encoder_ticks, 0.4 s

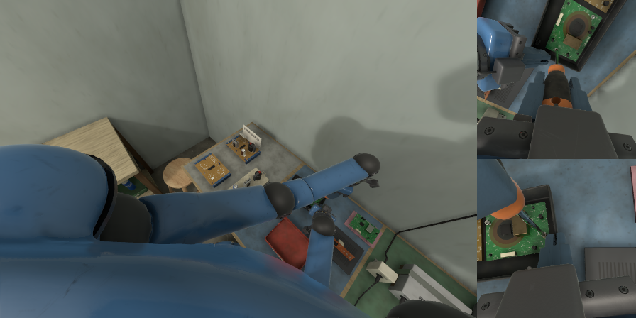R joints 4 -20 116 -15 -55 22, 448 -290 845, 62 -25 -74, -38 -92 -1, 2. L joints -51 55 42 0 -96 133, 480 -282 968, 0 0 -100, 99 -14 0, 33. Torso joints 708. Base. Camera 99 21 1622, 54 17 -83, 30 -95 0
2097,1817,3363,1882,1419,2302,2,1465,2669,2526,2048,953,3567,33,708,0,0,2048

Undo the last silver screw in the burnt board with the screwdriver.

2098,1818,3362,1883,1419,2302,0,1463,2669,2532,2046,942,3035,23,708,0,0,2048
